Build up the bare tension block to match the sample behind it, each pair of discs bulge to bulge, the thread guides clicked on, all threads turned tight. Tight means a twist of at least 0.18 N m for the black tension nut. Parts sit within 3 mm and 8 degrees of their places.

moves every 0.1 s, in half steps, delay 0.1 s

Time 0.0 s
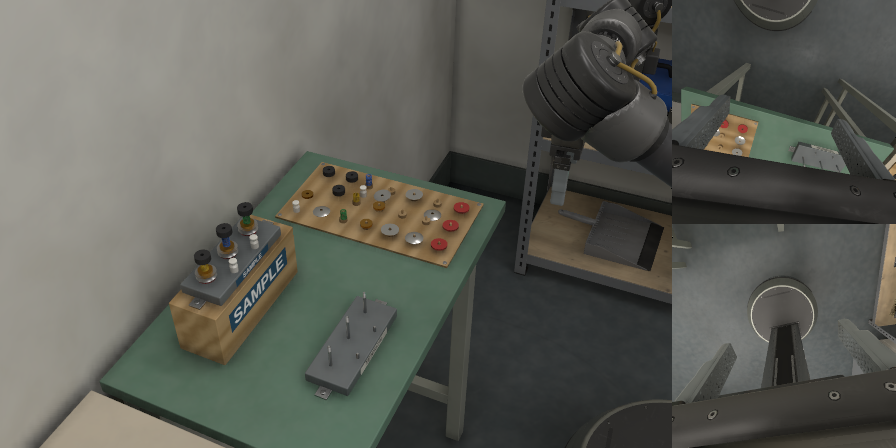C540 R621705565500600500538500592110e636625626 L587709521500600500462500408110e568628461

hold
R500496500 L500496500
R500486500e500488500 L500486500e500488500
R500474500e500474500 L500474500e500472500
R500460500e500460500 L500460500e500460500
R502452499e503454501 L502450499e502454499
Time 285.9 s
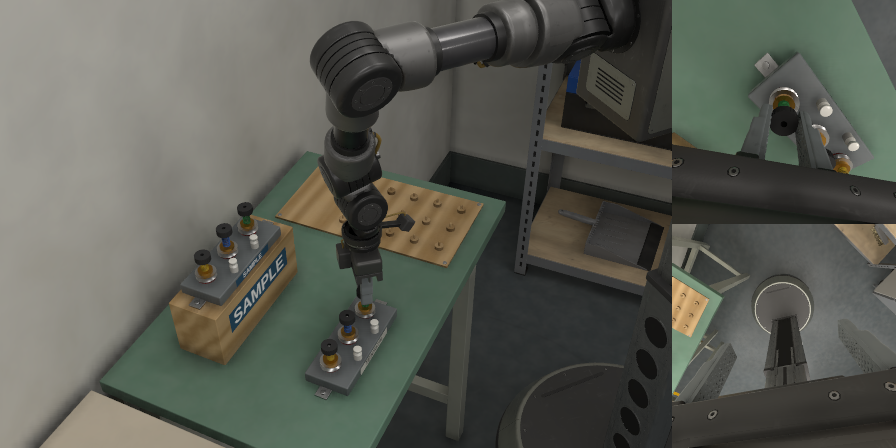C540 R642665627500600500593500537110e696585660 L502767516500600500518500402026e503638495

L501498497500508500500
L502498499500546500490
L502498499500586500500
L502498499500612500500
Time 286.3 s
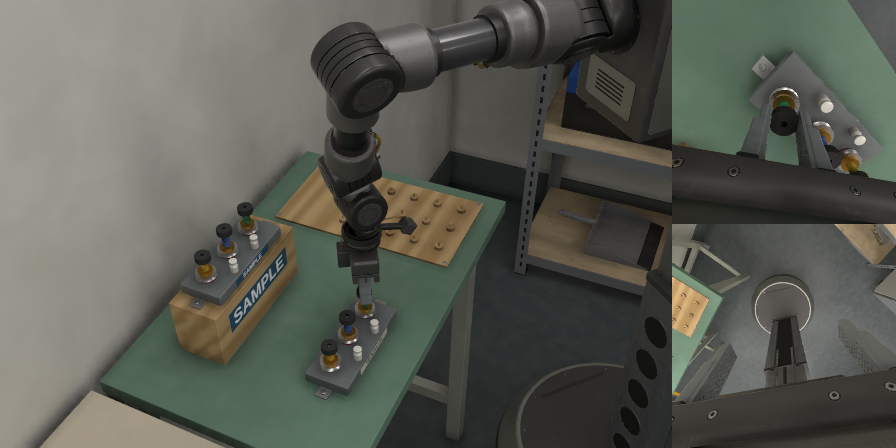C540 R642665627500600500593500537110e696585660 L502767516500600500499500400026e503638494

L502498499500618500500
L502498499501616502500
L502498499501616502500
L500498500500618500500
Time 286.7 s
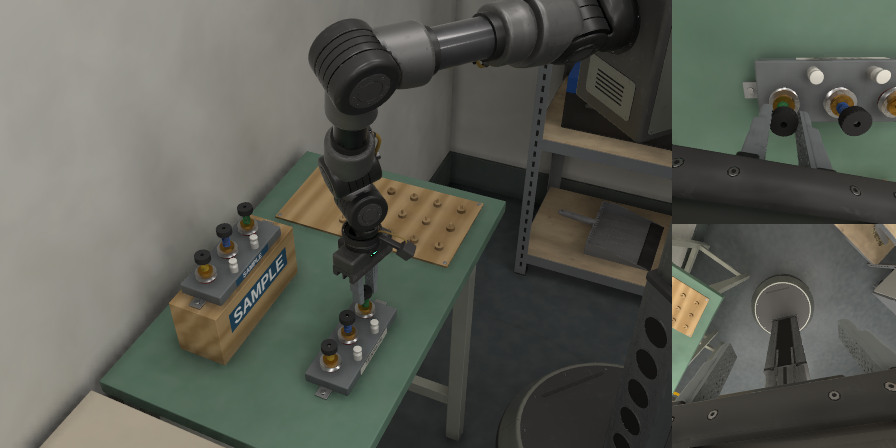C540 R642665627500600500593500537110e696585660 L503767516500600500427500431026e502637496

L500498500500618500500
L501498502500618500500e500502500
L503498501500616500500
L503498501501618502500
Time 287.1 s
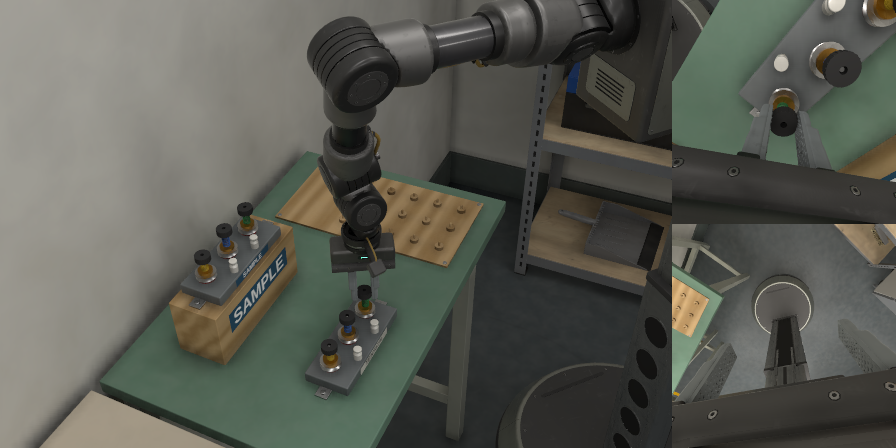C540 R642665627500600500593500537110e696585660 L502767516500600500400500506025e502637497

L503498501501618502500
L503498501500616500500
L504498500500618500500
L504498500500616500500
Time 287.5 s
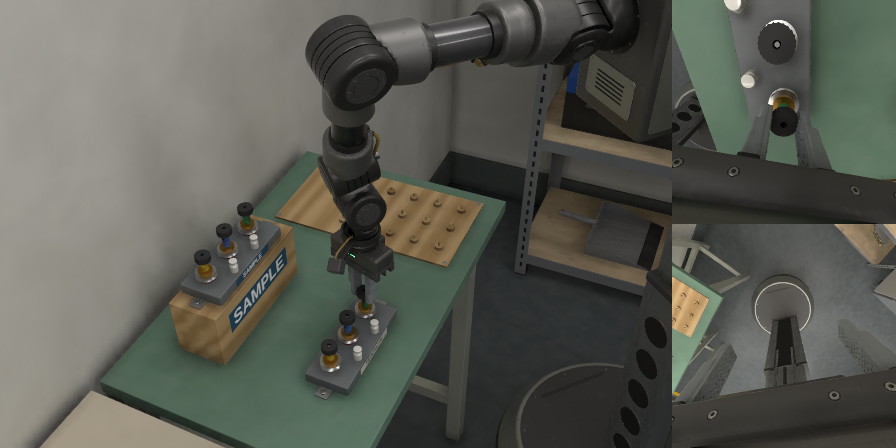C540 R642665627500600500593500537110e696585660 L502767516500600500435500576025e501637498

L504498500500618500500
L504498500502616499500
L506498499502618499500e501498497
L506498499502616499500
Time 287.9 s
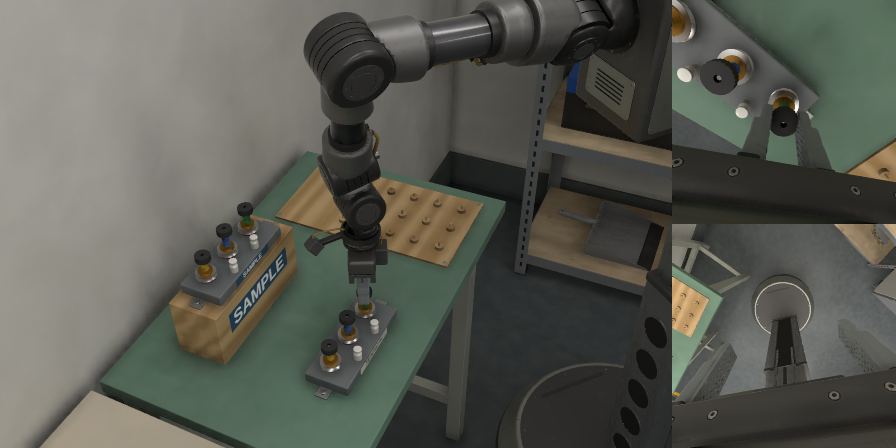C540 R642665627500600500593500537110e696585660 L502767516500600500501500600025e501636499

L505498498502618499500
L505498498502618499500
L505498498500618500500
L505498496500618500500
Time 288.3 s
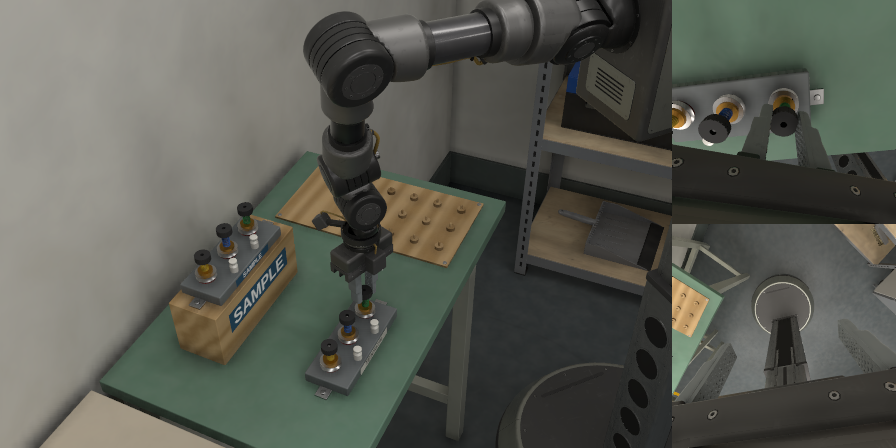C540 R642665627500600500593500537110e696585660 L502767516500600500580500560025e500636499

L505498496500616500500
L503498497500616500500
L503498497500618500500
L503498497500616500500e501496497
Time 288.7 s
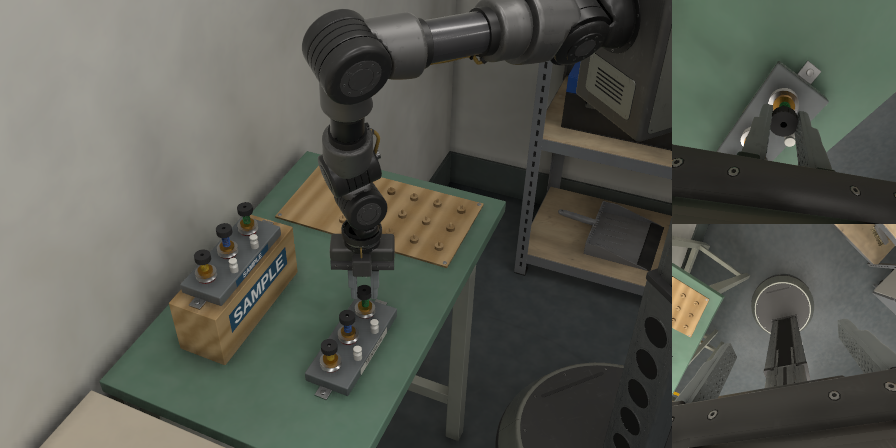C540 R642665627500600500593500537110e696585660 L502767517500600500599500484025e500636501

L502498495500610500500
L502498495500572500500
hold
hold
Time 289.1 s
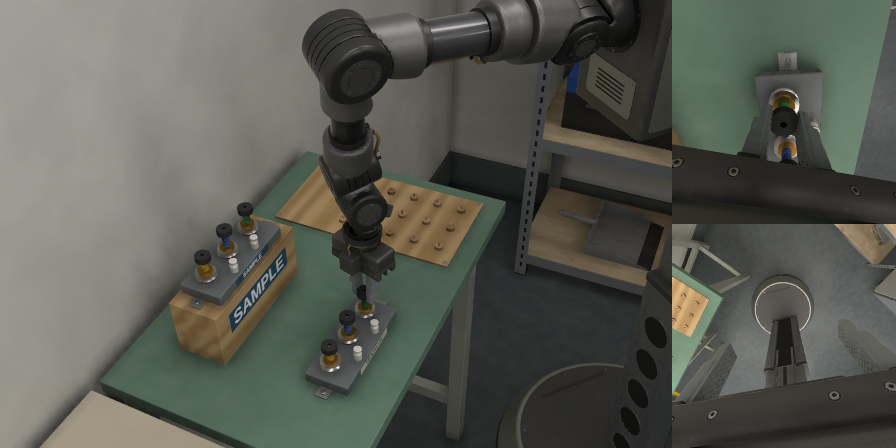C540 R642665627500600500593500537110e696585660 L503767516500600500570500429025e500636501

L501498497500500500500
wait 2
L501498497500498500510
L501498497500498500509
hold
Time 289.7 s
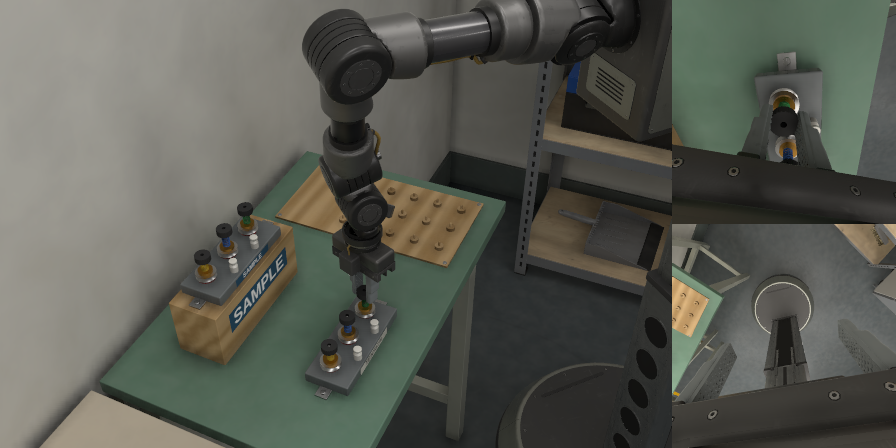C540 R642665627500600500593500537110e696585660 L503767516500600500570500429026e500636501

L501498497500500500500
L500498500500476500500
L500500500500430500500
L501500502500394500500
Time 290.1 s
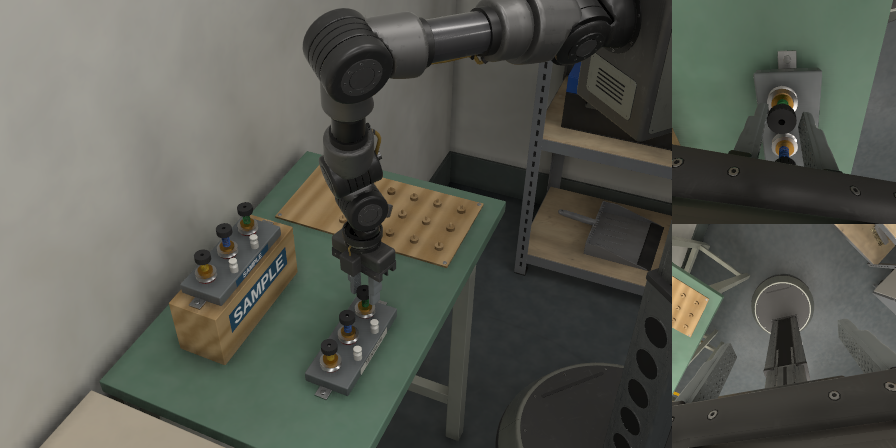C540 R643665627500600500593500537110e696585660 L503767516500600500577500437034e500636501

L500500500499380498500
L500498500499380498500
L500500500500380500500
L501500502500380500500e503500492
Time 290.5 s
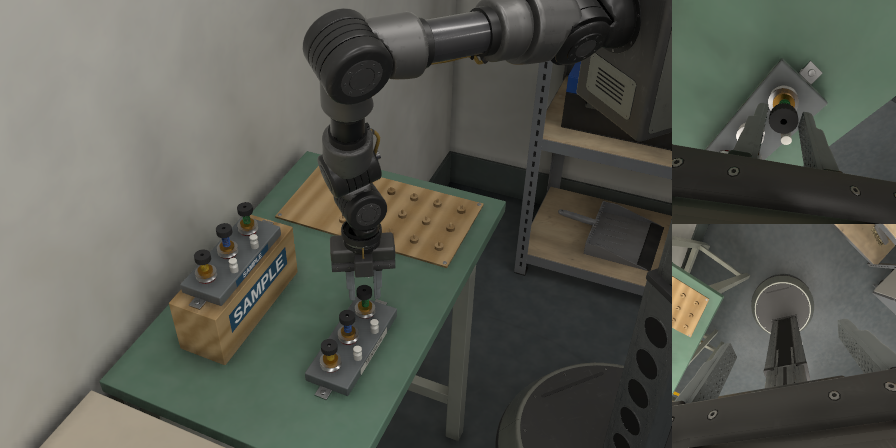C540 R642665627500600500593500537110e696585660 L502767516501600500599499513034e500636500

L500500500500380500500
L500500500500380500500
L502500499500380500500
L501500502500380500500
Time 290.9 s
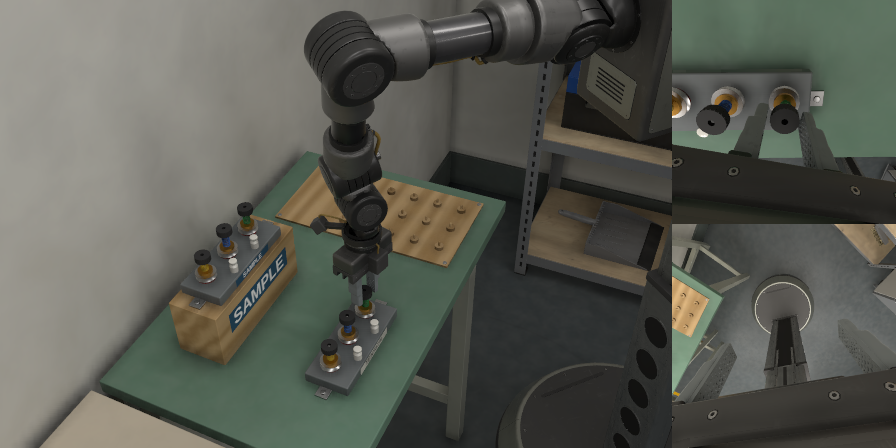C540 R643665627500600500593500537110e696585660 L503767516500600500557500582034e501636499

L500498500500378500500e505502491
L500500500499380498500
L500500500499380498500
L500498500499380498500
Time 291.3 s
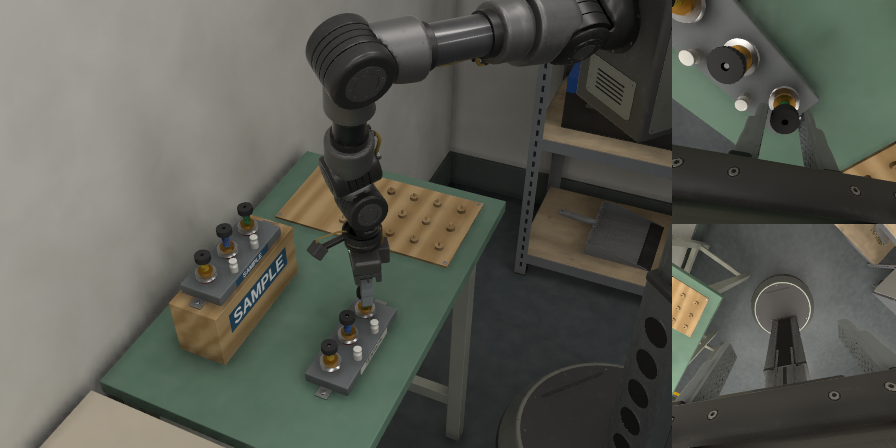C540 R643665627500600500593500537110e696585660 L503767516500600501487499599034e501637498

L502500499500380500500
L502500499498378501500
L500500500498380501500e503502492
L500498500500380500500
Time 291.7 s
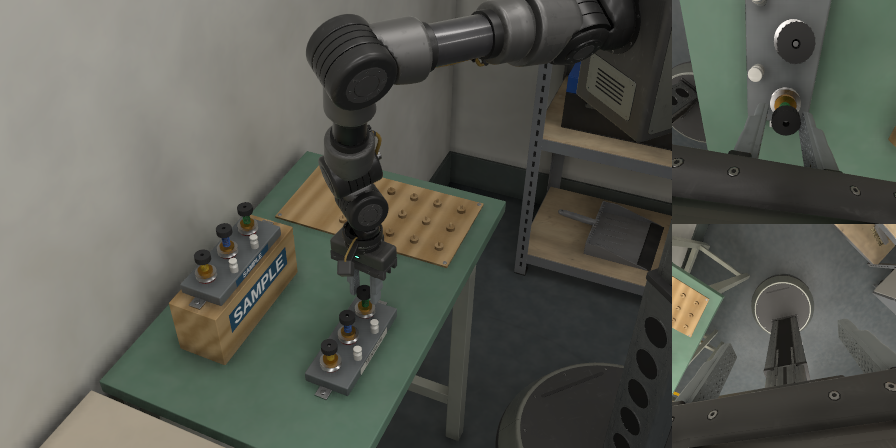C540 R642665627500600500593500537110e696585660 L503767516500600500412500548034e501637498

L500500500500380500500
L500500500499378498500
L500500500500380500500
L500498500500380500500e505502491
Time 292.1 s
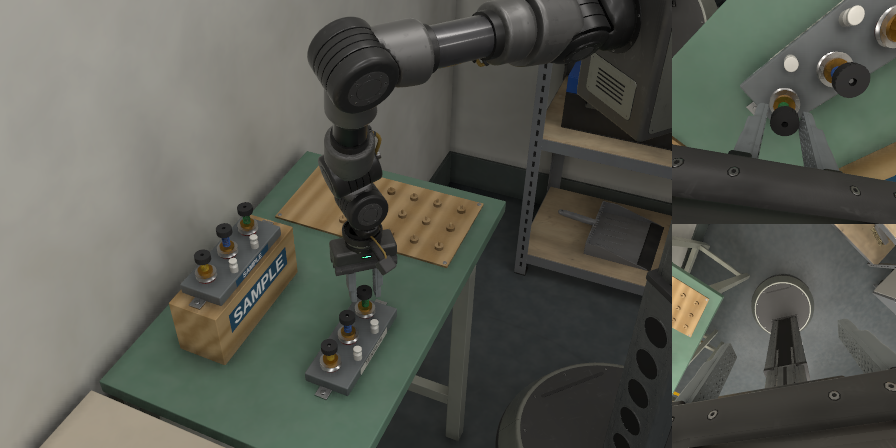C540 R643665627500600500593500537110e696585660 L503767516500600500403500477034e502637497

L502500499500380500500
L501500502502378499500
L500500500500378500500
L500498500500404500500
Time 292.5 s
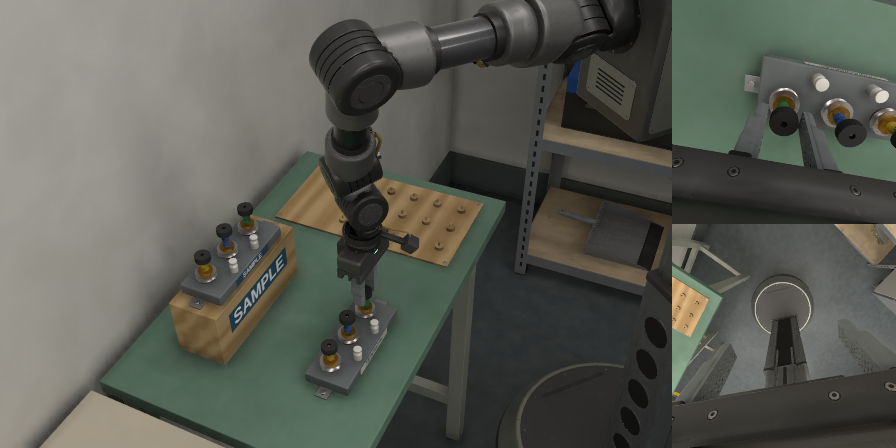C540 R643665627500600500593500537110e696585660 L503767516500600500461500408034e502638495

L500498500500448500500
hold
L500500500
L500500500500500500486
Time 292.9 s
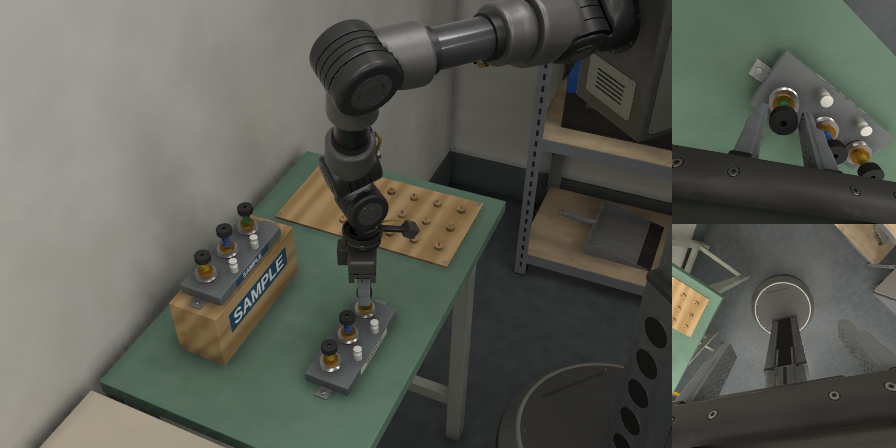C540 R642665627500600500593500537110e696585660 L503767516500600500493500400034e503637495

hold
hold
hold
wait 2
L502500499500526500492
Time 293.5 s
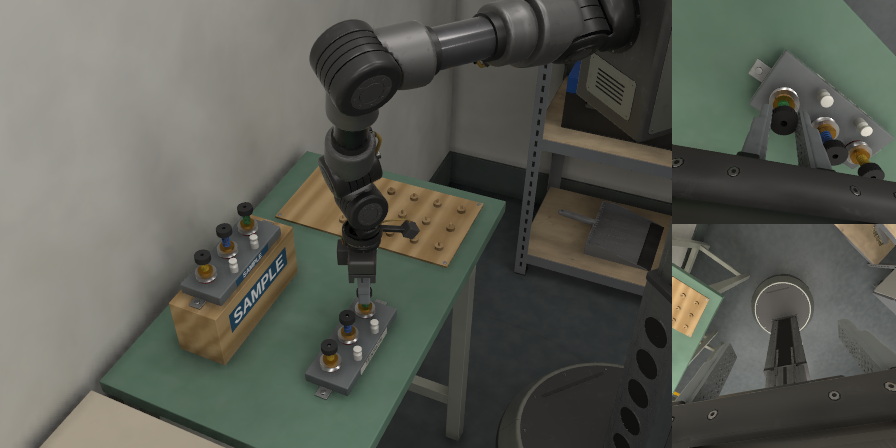C540 R643665627500600500593500537110e696585660 L502767516500600500493500400026e503637495

L502500499500570500500
L502500499500606500500e500500500
L502500499500618500500
L502500499500620500500
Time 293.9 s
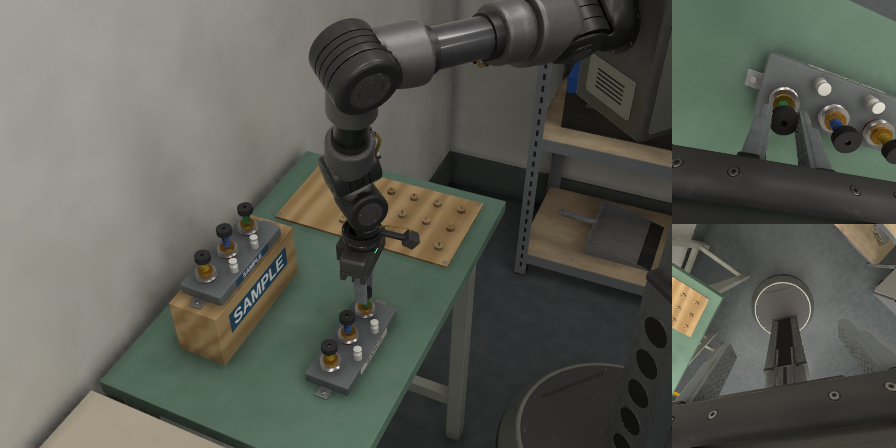C540 R642665627500600500593500537110e696585660 L502767516500600500454500411025e502637496

L502500499500622500500
L502500499500620500500
L502500499501620502500
L503500501501620502500
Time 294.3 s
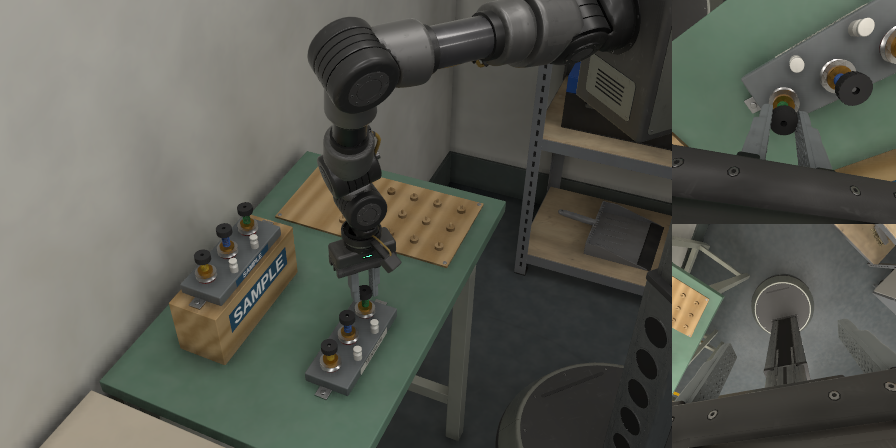C540 R642665627500600500593500537110e696585660 L502767516500600500407501464025e502637497

L503500501501620502500e500502500
L503500501500622500500
L503500501500622500500
L504500500500622500500
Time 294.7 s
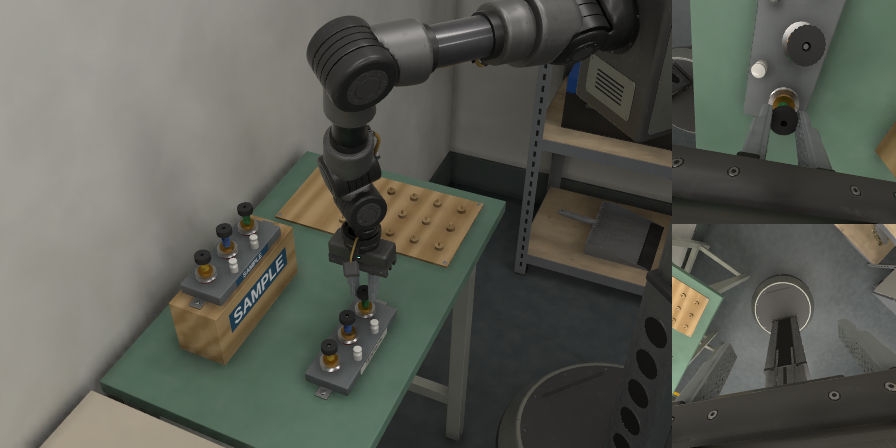C540 R642665627500600500593500537110e696585660 L502767516500600500416500554025e502637497

L504500500500620500500
L504500500500620500500
L504500500500620500500
L504498498500622500500
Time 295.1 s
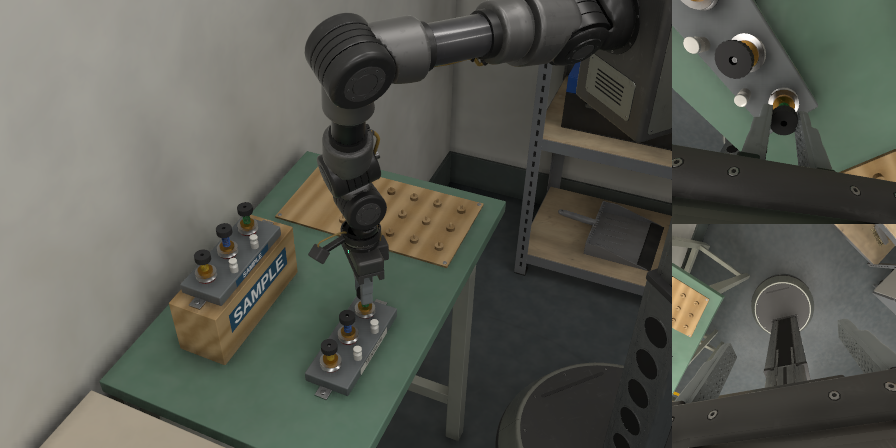C540 R642665627500600500593500537110e696585660 L502767516500600500473500596025e501636499

L504498498500620500500e500500500
L504498498500622500500
L504498498500622500500
L504498498500622500500
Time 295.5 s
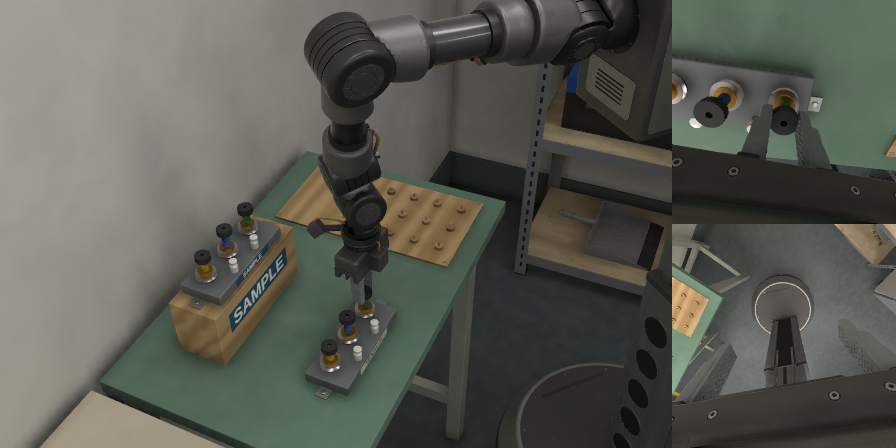C540 R642665627500600500593500537110e696585660 L502767516500600500562500579025e501636499

L504498498500620500500
L503498497500622500500
L503498497500620500500
L503498497500620500500e501498497
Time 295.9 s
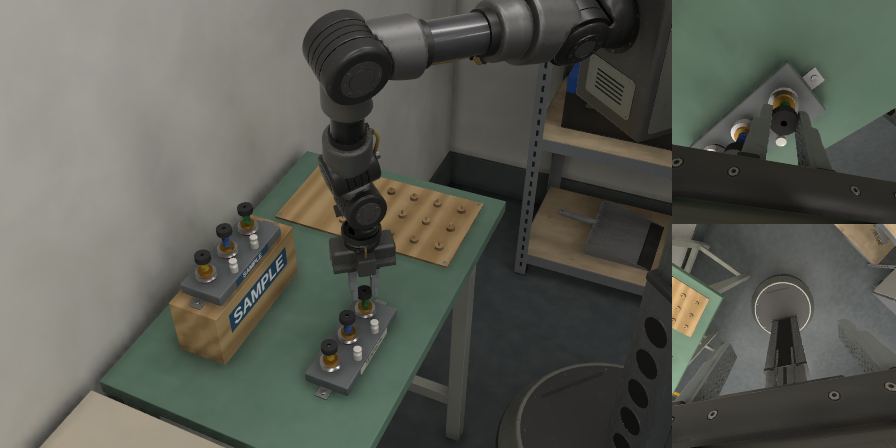C540 R642665627500600500593500537110e696585660 L502767516500600500600500506025e500636500

L503498497502620499500
L503498497502596499500
L501498497500550500500
L501498497500516500500
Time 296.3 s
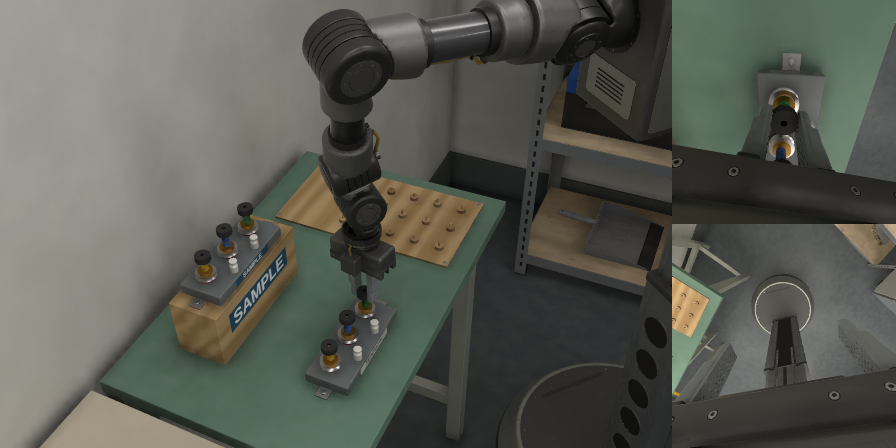C540 R642665627500600500593500537110e696585660 L502767516501600500575500434025e500636501

hold
hold
L501498497500500500510
L501498497501498502509
hold
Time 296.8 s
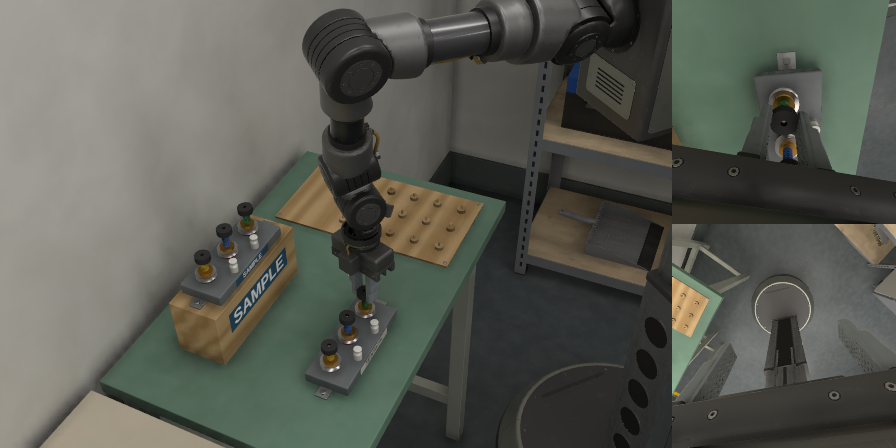C540 R642665627500600500593500537110e696585660 L502767516501600500570500429025e500636501

hold
L500500500500492500500
L501500502500454500500
L501500502500412500500
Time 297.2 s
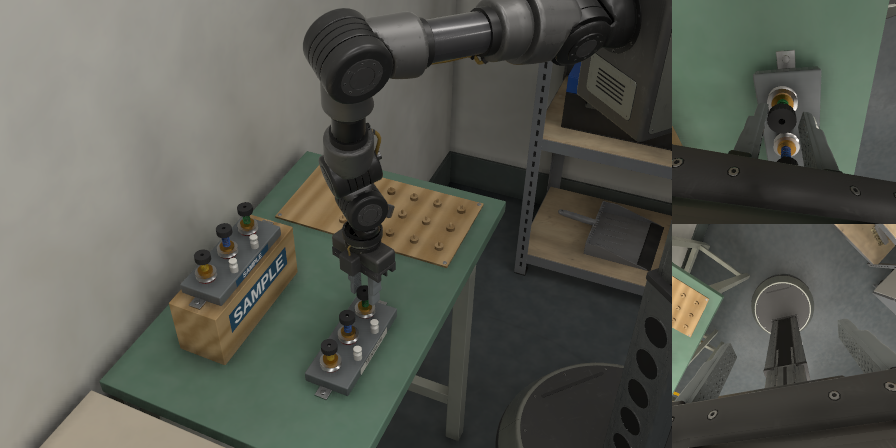C540 R643665627500600500593500537110e696585660 L503767516500600500572500430034e500636501

L500500500500386500500
L500500500500380500500
L500500500500380500500
L502500499499378498500
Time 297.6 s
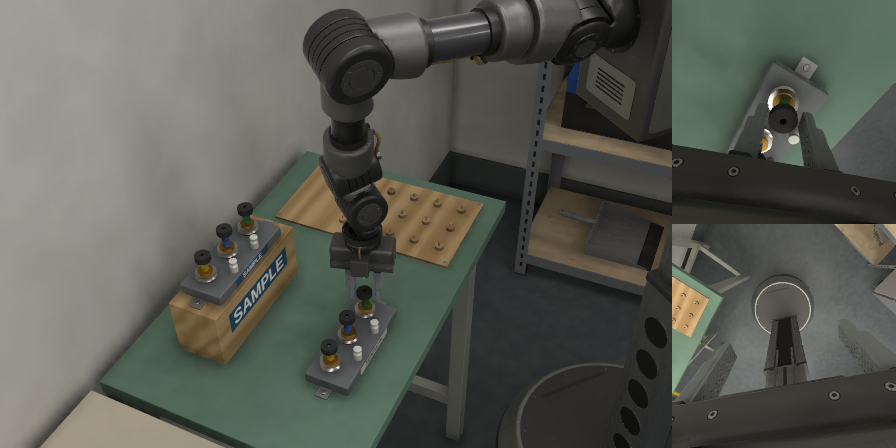C540 R642665627500600500593500537110e696585660 L502767516500600500600500492034e500636500

L500500500499378498500e503500492
L500500500500380500500
L501498502500380500500
L502498499500380500500
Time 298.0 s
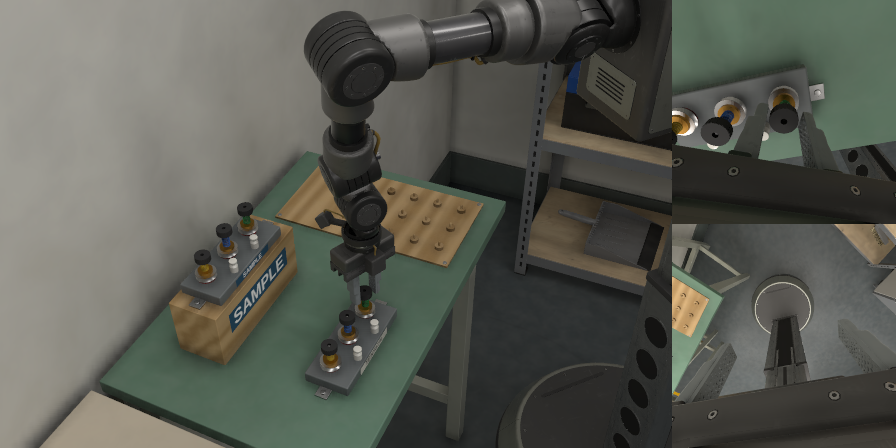C540 R642665627500600500593500537110e696585660 L502767516500600500572500569034e501636499

L500498500500380500500
L500500500500380500500e505506491
L500500500500380500500
L500500500499378498500
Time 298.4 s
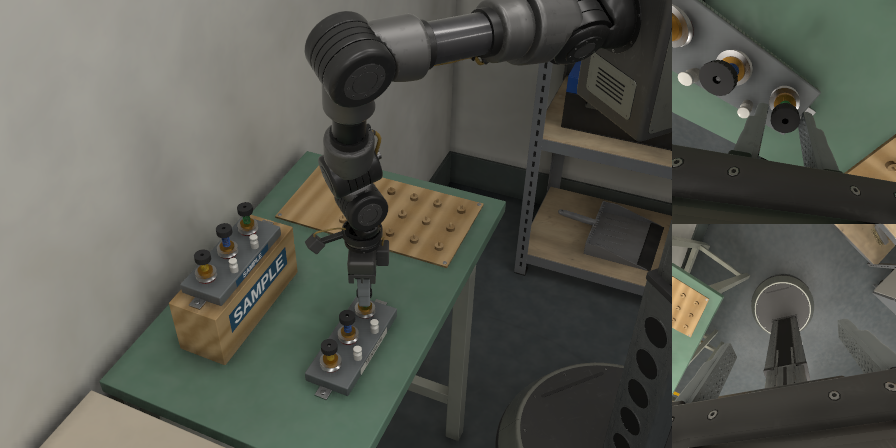C540 R643665627500600500593500537110e696585660 L503767516500600501498499600034e501636498

L499498498499378498500
L500500500500380500500
L501500502498382501500
L501500502499380498500
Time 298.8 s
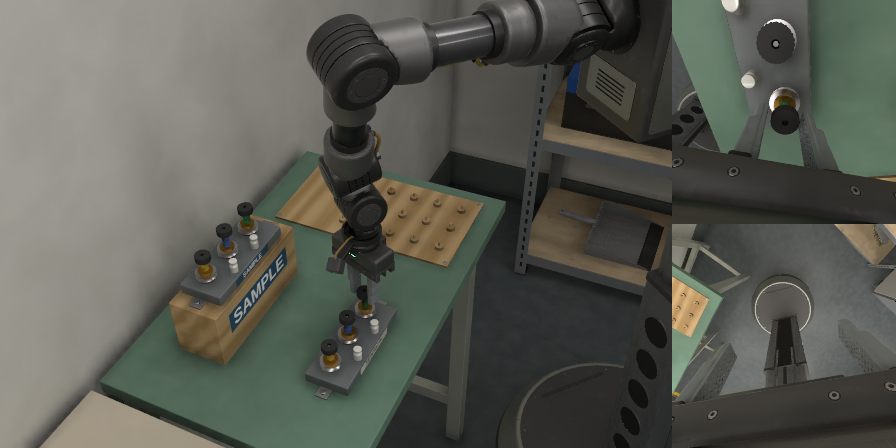C540 R643665627500600500593500537110e696585660 L502767516500600501424500565034e502637497

L500500500499380498500
L501500497500380500500e506504489
L500500500500380500500
L500498500500380500500
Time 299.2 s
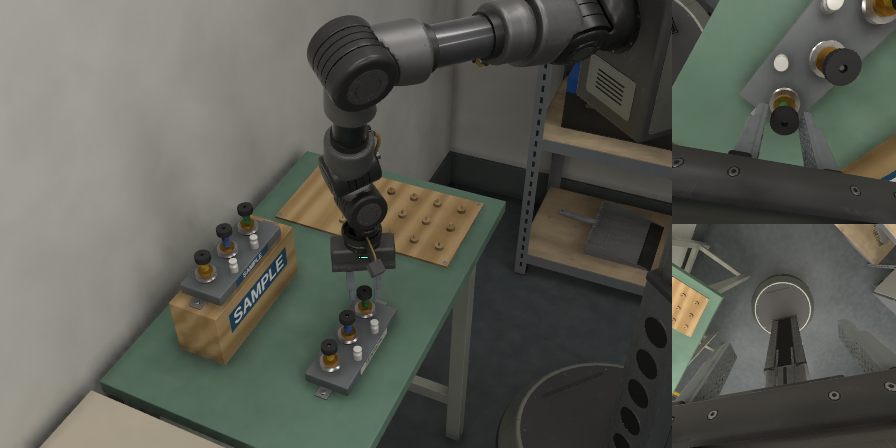C540 R642665627500600500593500537110e696585660 L503767516500600500401500487034e502637497

L500498500499380498500
L502500499500378500500
L500500500500378500500
L500500500500386500500
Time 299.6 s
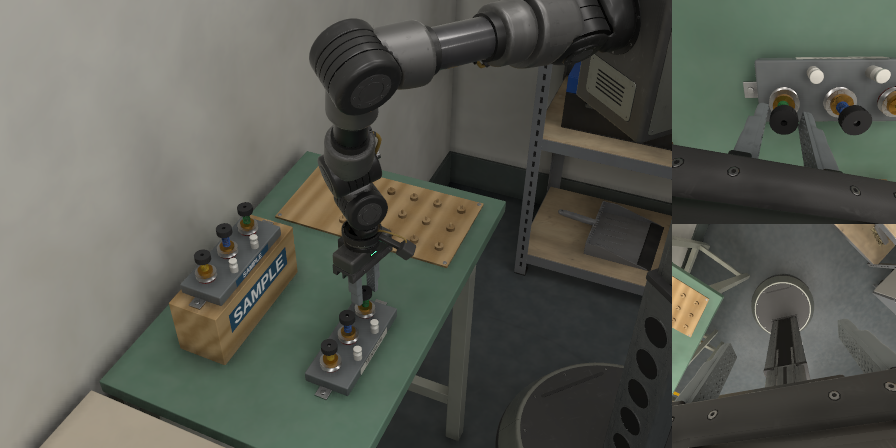C540 R643665627500600500593500537110e696585660 L503767516500600500443500418034e503637496

L500500500500426500500
hold
hold
L500498500500500500485
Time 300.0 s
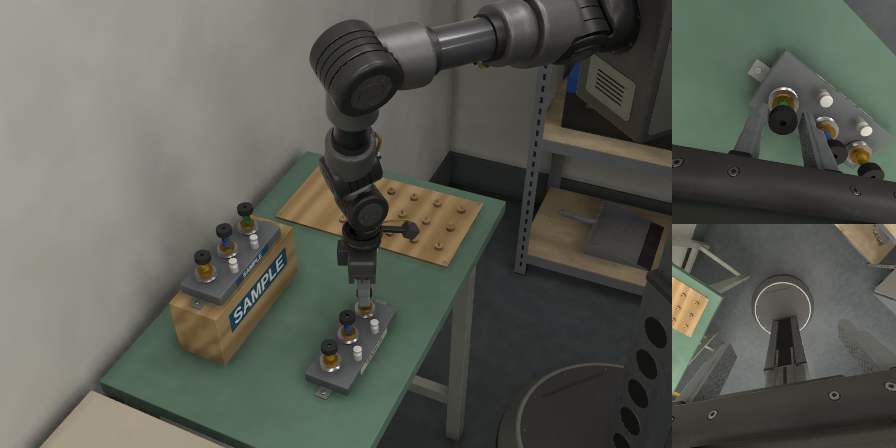C540 R643665627500600500593500537110e696585660 L503767516500600500494500400034e503638495

hold
hold
hold
L502500499500508500500
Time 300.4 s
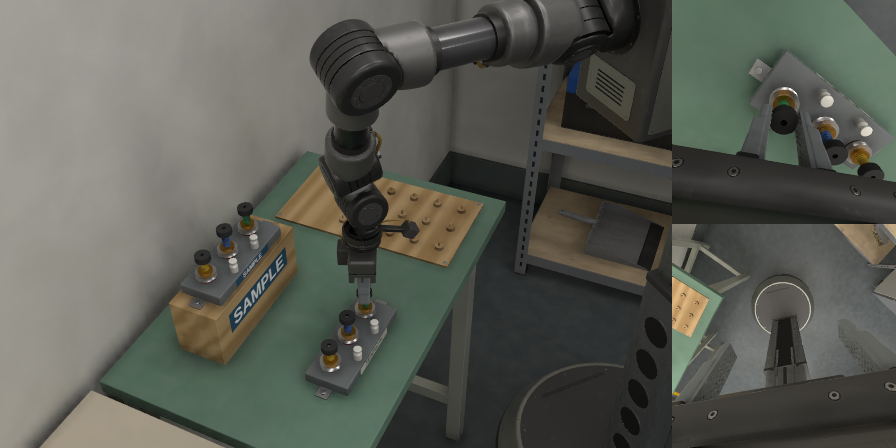C540 R643665627500600500593500537110e696585660 L502767516500600500494500400026e503637495

L502500499500548500492
L502500499500590500500e500502500
L500500500500616500500
L500500500500620500500
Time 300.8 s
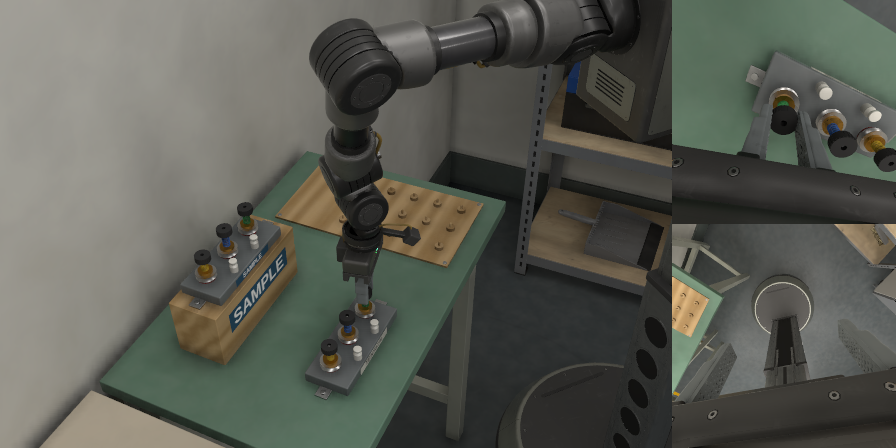C540 R642665627500600500593500537110e696585660 L503767516500600500464500407025e503637495

L500500500500622500500
L500500500500620500500
L500500500500620500500
L503500501500622500500
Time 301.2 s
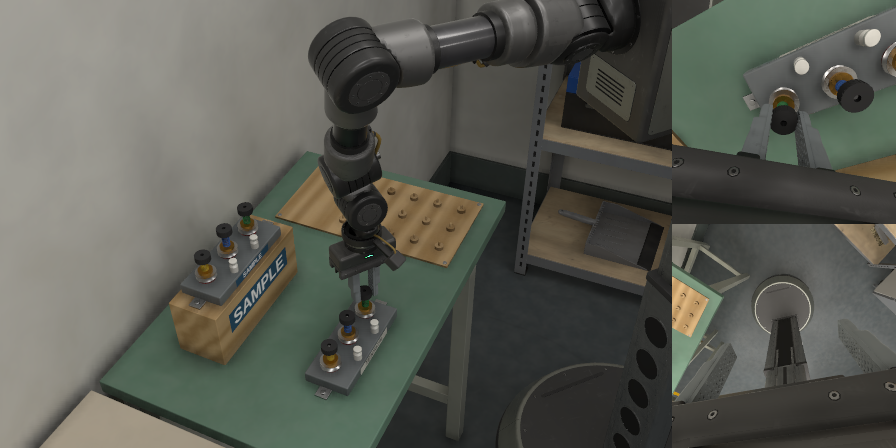C540 R642665627500600500593500537110e696585660 L502767516500600500411500454025e502637496

L503500501500620500500e500502500
L503500501501620502500
L503500501501622502500
L504500500500622500500
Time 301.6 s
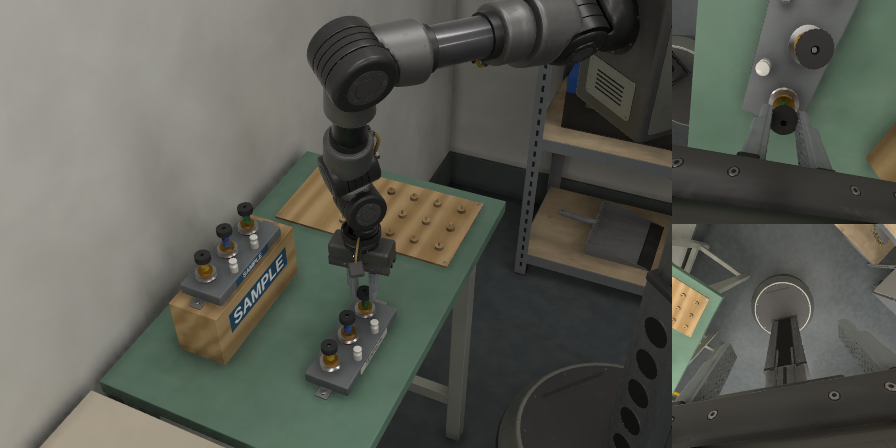C540 R642665627500600500593500537110e696585660 L502767516500600500410500545025e502637497

L504500500500620500500
L504500500500620500500
L504500500500622500500
L504500500500622500500
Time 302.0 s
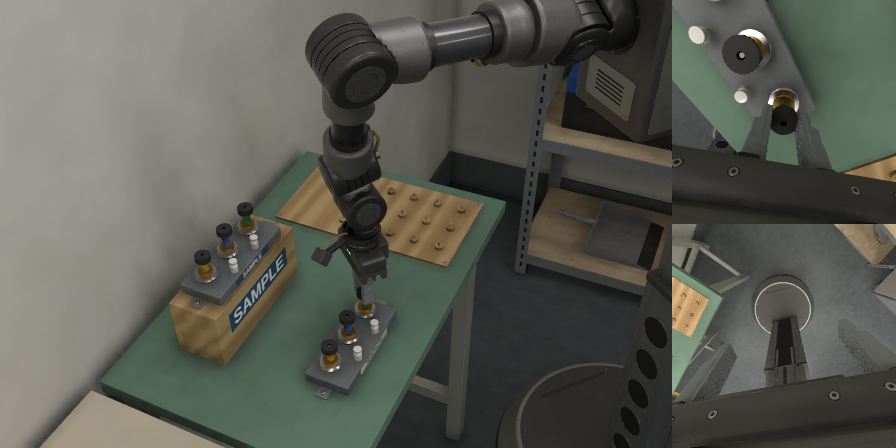C540 R642665627500600500593500537110e696585660 L502767516500600500473500596025e501636498

L504500498500620500500e500502500
L505500498500620500500
L505500498500620500500
L505500498500620500500
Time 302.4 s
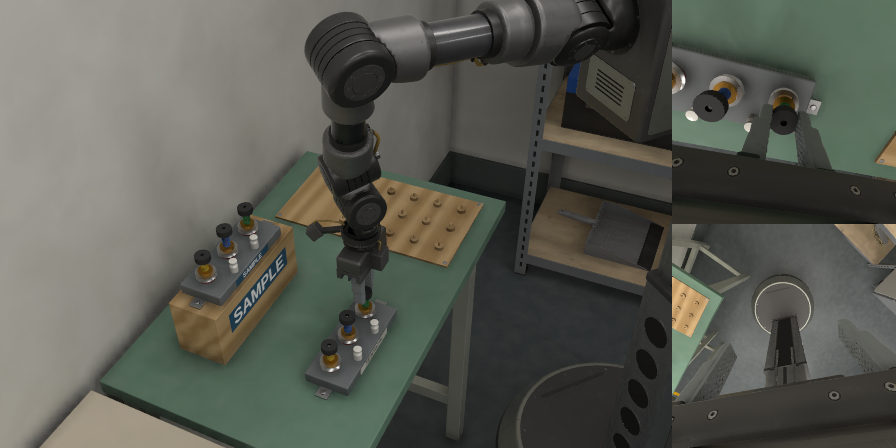C540 R642665627500600500593500537110e696585660 L502767516500600500545500589025e501636499

L505500498500622500500
L503500497500622500500
L503498497500622500500
L503498497500620500500e500500500
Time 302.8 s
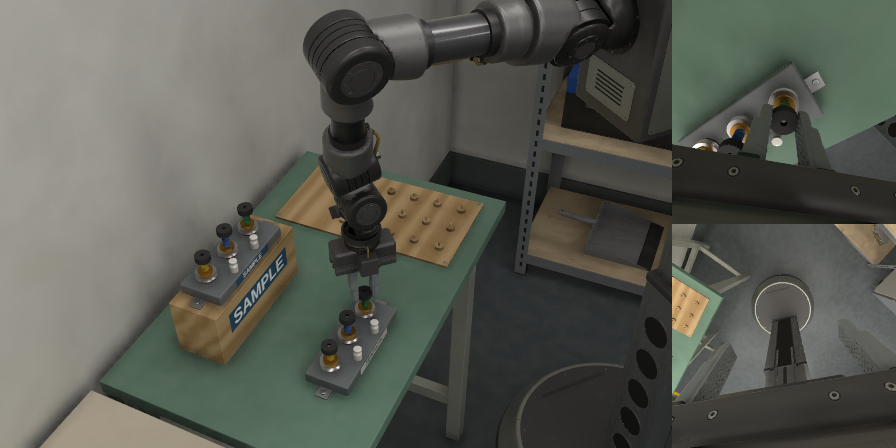C540 R642665627500600500593500537110e696585660 L502767516500600500599500517025e500636500

L503498497500620500500
L503498497500614500500
L501498497500576500500
hold
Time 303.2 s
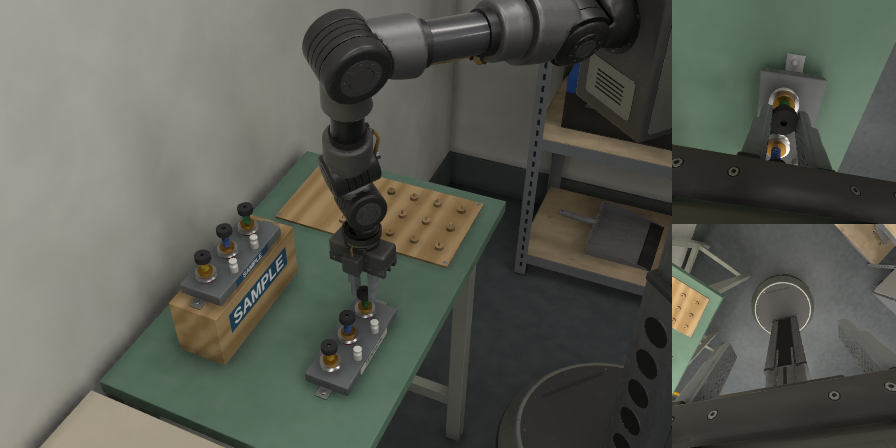C540 R642665627500600500593500537110e696585660 L502767516500600500585500447025e500636501

L501498497
hold
hold
L501498497500500500510
L501498497500500500509
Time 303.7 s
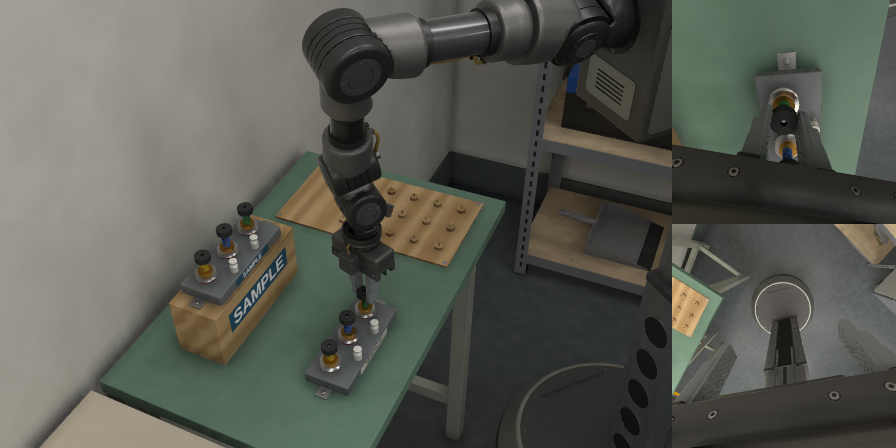C540 R642665627500600500593500537110e696585660 L502767516501600500570500429025e500636501

hold
hold
L500500500500476500500
L500500500500432500500
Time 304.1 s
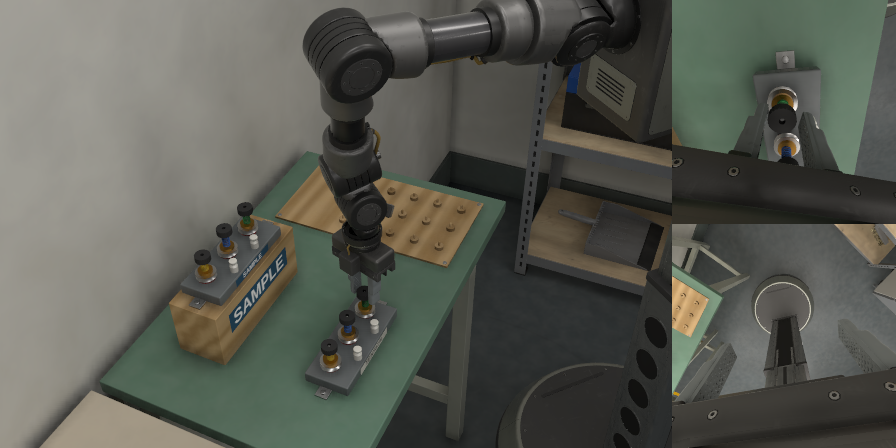C540 R643665627500600500593500537110e696585660 L503767516501600500571500430034e500636501

L500500500500398500500
L500500500500386500500
L502500499500384500500
L502500499500382500500e503502492
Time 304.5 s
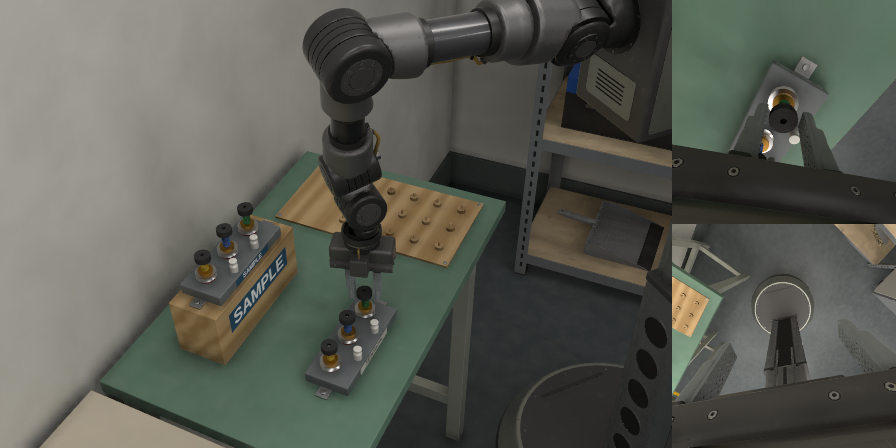C540 R642665627500600500593500537110e696585660 L502767516500600500600500490034e500636501

L500500500500382500500
L499500503500382500500
L500500500500384500500
L500498500500384500500
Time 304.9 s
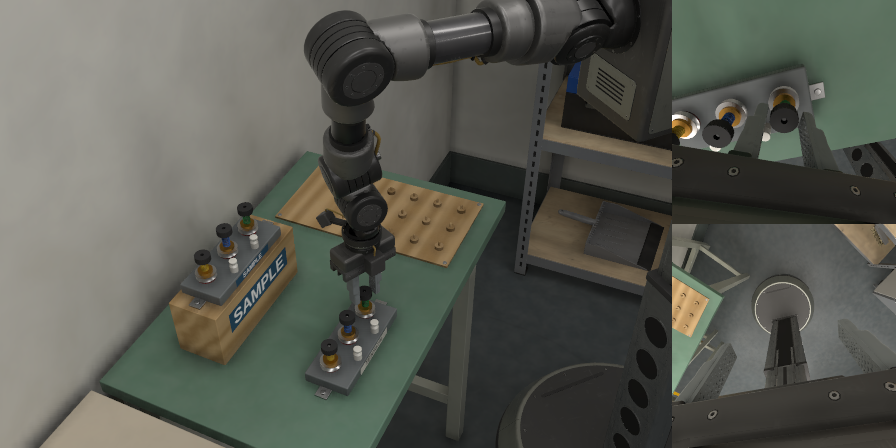C540 R643665627500600500593500537110e696585660 L503767516500600501575499566034e500636500

L500498500499382498500e505504491
L503500501499382498500
L500500500500382500500
L501498497498384501500
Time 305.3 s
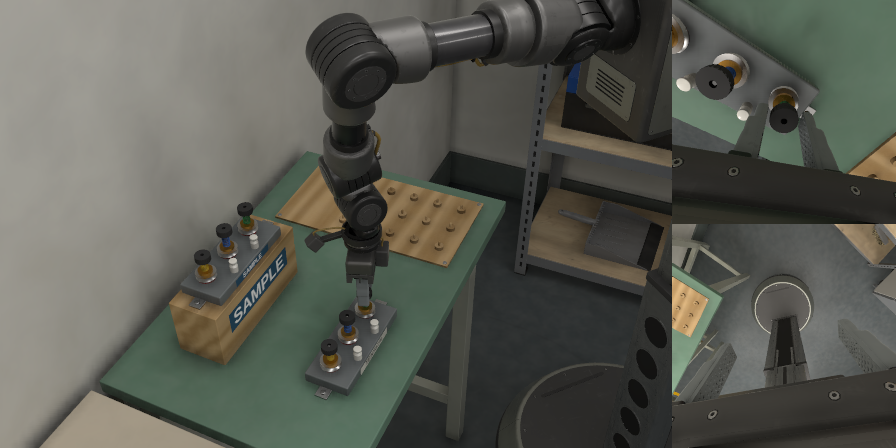C540 R643665627500600500593500537110e696585660 L503767516500600501513499599034e501637498

L500500500500384500500
L501500502499384498500
L500500500499384498500
L500500500500384500500
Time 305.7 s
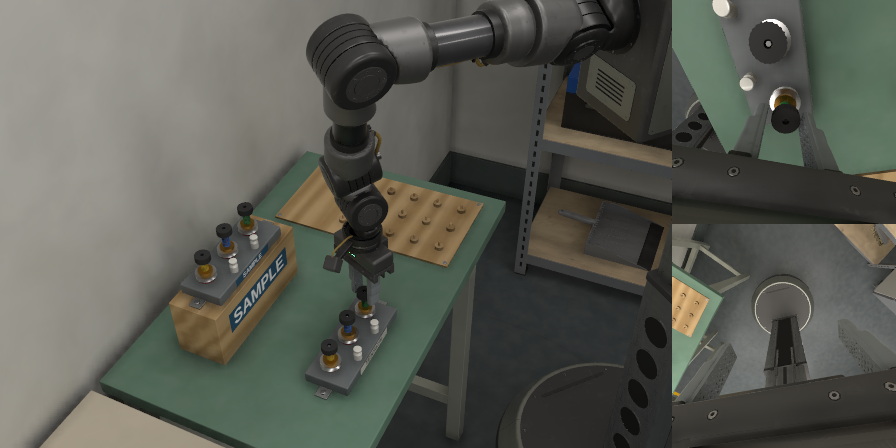C540 R643665627500600500593500537110e696585660 L503767516500600500430500572034e501637498

L500500500500382500500e504502489
L500500500500382500500
L500498500500382500500
L502500499499382498500
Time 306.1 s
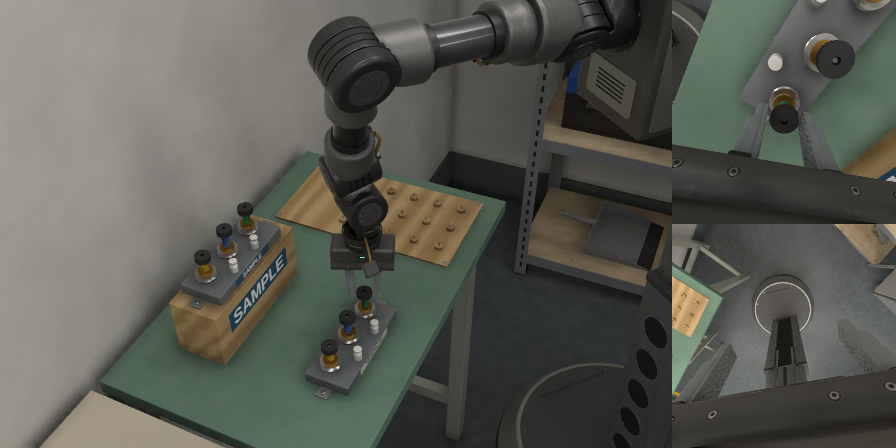C540 R643665627500600500593500537110e696585660 L502767516500600501400500499034e502637496

L501498502499382498500
L500500500499384498500
L500500500500406500500
L500500500500452500500
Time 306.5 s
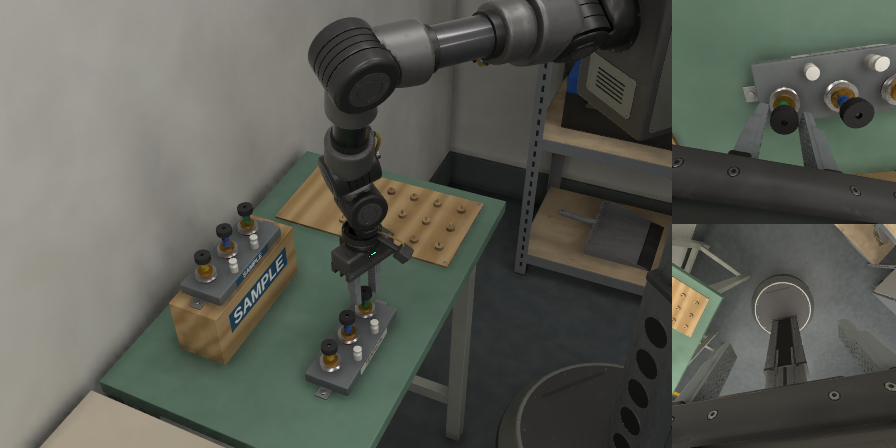C540 R643665627500600500593500537110e696585660 L503767516500600500432500427034e502637496

L500500500500486500500
hold
L500500500500500500483
hold
hold
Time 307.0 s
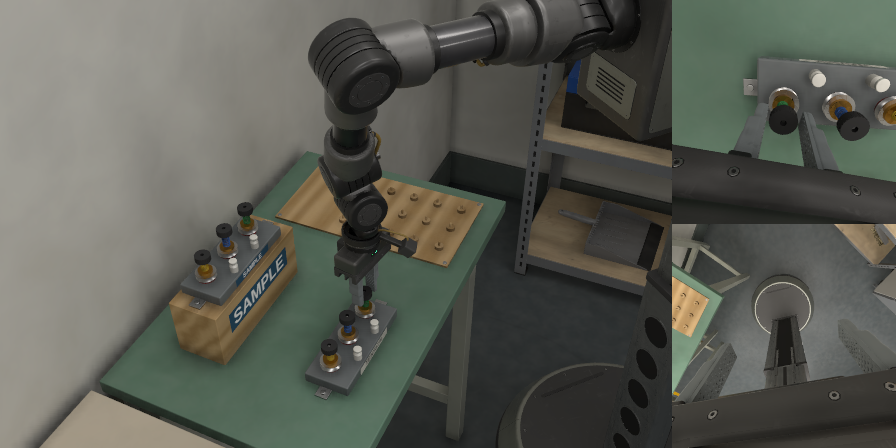C540 R642665627500600500593500537110e696585660 L502767516500600500442500419034e502637496

hold
hold
hold
L502498499500524500500
L502498499500564500500e504500494
